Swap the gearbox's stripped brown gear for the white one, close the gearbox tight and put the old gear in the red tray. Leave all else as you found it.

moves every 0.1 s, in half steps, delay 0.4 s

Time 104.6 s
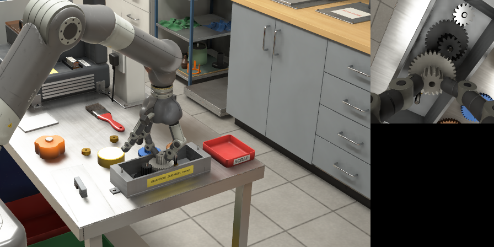C526 R491709628500600500414500550020t500477675i530602674m500520677r470596675e439595557

R500510500
R500510500
R500510500
R500508500
R500504498
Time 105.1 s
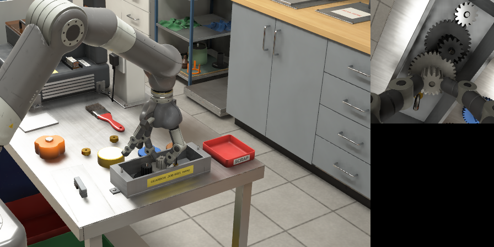C526 R491713628500600500414500550020t500477675i530602674m500520677r470596675e440596558

hold
R500500500
hold
Rt500504499i500504498m500493498
Rt500501500i500501500m500499500
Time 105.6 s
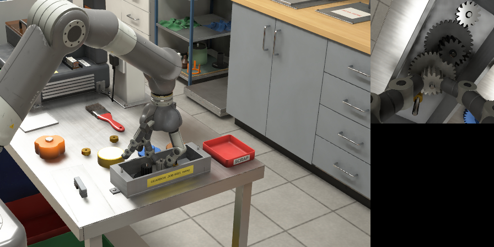C526 R491715628500600500414500550020t500477675i530602674m500520677r470596675e440597559

Rt500499500m500501500
Rt500497500m500502500
R500494500t500496500m500503500
R500478500m500503500
R498462502i500508495m500503500r500508496
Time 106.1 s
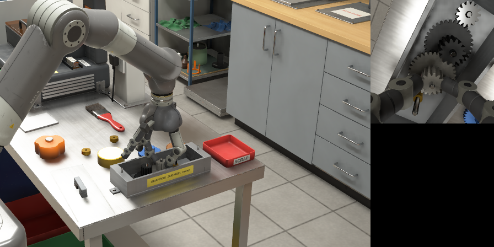C526 R491715628500600500414500550022t500476676i530603673m500521678r470596675e440597559

R497458508t500498500i500516489m500503500r500518490
R491466525i500512492r500520488
R483478555i500515489r500519488
R477488584500504500500i500510492r500512491
R468496605500506500500i500507495r500508494
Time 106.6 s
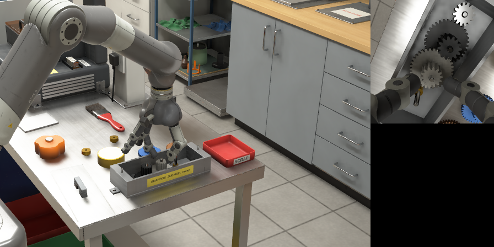C526 R491709628500600500414500550029t500472676i530604673m500525678r470599674e439596558

R466506606500506500500i500505496r500503497
R472522591500504500500i500505496r500505496
R481532567i500506495r500504496
R489536538502502500500
R496530515
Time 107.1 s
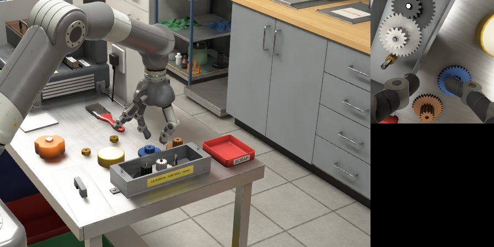C526 R485705649500600500415500553032t500471676i530618663m500527678r470620661e438600567

R500516502
hold
hold
R500512498500502500500
R500528498500506500500
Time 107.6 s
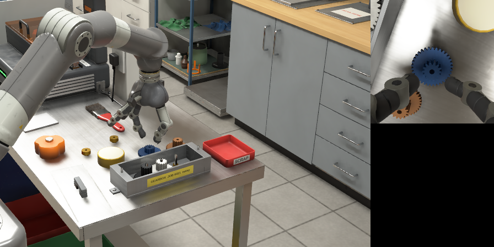C526 R481712661500600500416500555032t500471676i530624657m500527678r470625657e440610578

R500534500
R500530500500502500500
R500522498
R502514500
R502506500
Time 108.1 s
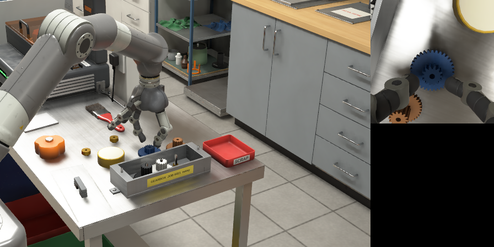C526 R481717661500600500418500557032t500471676i530625657m500527678r470625656e440610579

hold
hold
Rt500504500m500497500
Rt500505500m500490500
Rt500505500
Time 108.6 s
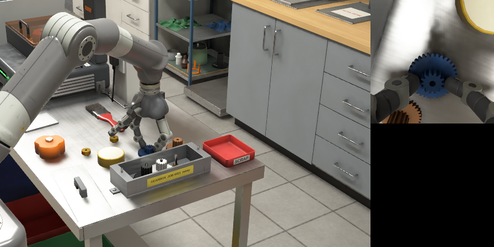C526 R481721661500600500418500557032t500471676i530625657m500527678r470625656e441612580

Rt500505500m500496500
Rt500502499r500499501
Rt500505498i500498502m500494497r500497503
Rt500507497i500494505m500488495r500493506
Rt500508497i500492507m500486495r500493506
R500498500i500492506r500492506
